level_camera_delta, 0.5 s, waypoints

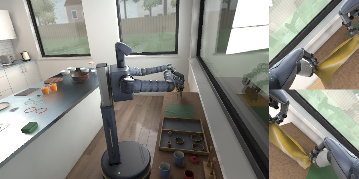R 416 642 1507, 14 99 -1, 99 -14 -10, 0, tips 15 33 125, 24 45 124, 6 49 125, -10 43 56, -22 42 51. L 469 643 1695, 12 99 -6, -89 13 43, 0, tips 17 -40 123, 24 -54 125, 6 -51 124, -10 -43 56, -22 -42 51. Base. Camera 768, -2 37 93, 100 7 0

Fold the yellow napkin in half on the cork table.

R450560520t501514496i498496498m499495498r500499500l500500500 L450560520500500500500t500495498i499505498m500503499r500501500l500500500 B500500500
